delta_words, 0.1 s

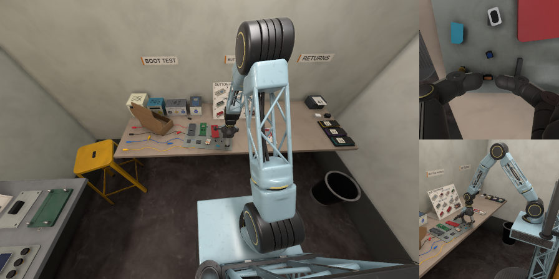R 127 822 624, 0 100 2, 10 -2 99, 18, tips 0 -22 158, 30 125 157, 0 19 160, -30 124 157. Camera 1639, 0 79 61, 100 0 0

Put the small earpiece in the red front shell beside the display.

R right 0 tipaway 0 close 5t500504500i500500500m500496500r500500500
